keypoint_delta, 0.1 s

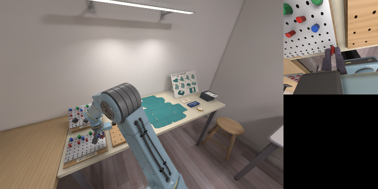R -266 547 400, 1 100 0, 91 -1 42, 10. Camera 610, 0 50 87, 100 0 0

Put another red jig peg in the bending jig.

R450501488507500504489500496
